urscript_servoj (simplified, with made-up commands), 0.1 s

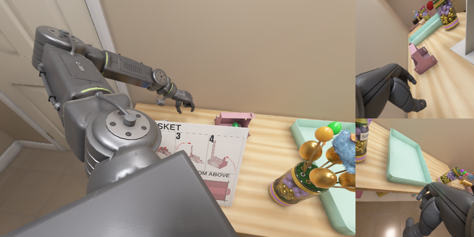R joints 92 67 -109 114 62 -49 42, 497 -260 151, -10 -3 -99, 96 27 -10, 28, tips 13 11 91, 13 68 92, 5 36 62, -9 33 56, -18 33 50. L joints 66 107 -103 107 142 -20 -70, 348 478 108, 11 -7 -99, -91 39 -13, 24, tips 13 -14 105, 13 -65 106, 5 -36 62, -9 -34 55, -18 -34 49. Torso joints 725. Base. Head 62 50. Camera 88 69 631, 30 57 -77, 88 -47 0
right: servoj([1.6011, 1.1727, -1.8999, 1.9952, 1.0822, -0.8509, 0.7416])
right: rq_move(167)
right: set_thumb([0.013, 0.011, 0.091])
right: set_index([0.013, 0.068, 0.092])
right: set_middle([0.005, 0.036, 0.062])
right: set_ring([-0.009, 0.033, 0.056])
right: set_little([-0.018, 0.033, 0.050])
left: servoj([1.1566, 1.8714, -1.7987, 1.8684, 2.4735, -0.3543, -1.2227])
left: rq_move(178)
left: set_thumb([0.013, -0.014, 0.105])
left: set_index([0.013, -0.065, 0.106])
left: set_middle([0.005, -0.036, 0.062])
left: set_ring([-0.009, -0.034, 0.055])
left: set_little([-0.018, -0.034, 0.049])
set_torso([0.725])
set_base([0.000, 0.000, 0.0000])
set_head([1.0825, 0.8713])

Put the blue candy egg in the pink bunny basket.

right: rq_move(165)
right: set_index([0.013, 0.067, 0.092])
right: set_ring([-0.008, 0.034, 0.056])
left: servoj([1.1768, 2.0095, -1.8956, 1.9098, 2.4870, -0.3795, -1.3114])
left: set_thumb([0.013, -0.013, 0.105])
left: set_index([0.013, -0.066, 0.106])
left: set_middle([0.005, -0.036, 0.063])
set_base([0.000, 0.000, -0.0002])
set_head([1.0812, 0.8713])
